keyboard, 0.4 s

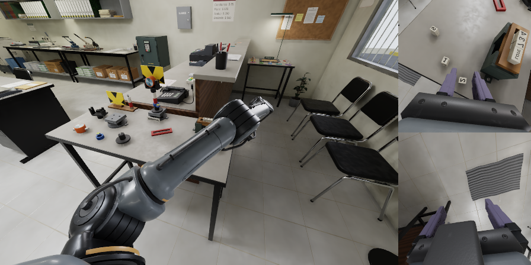R 284 686 25, -1 100 1, -39 1 -92, 94. L 150 473 606, -60 80 0, 0 0 100, 38. Base. Head 77 37. Camera 1393, 0 61 80, 100 0 0

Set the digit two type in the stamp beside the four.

L> a1 f8
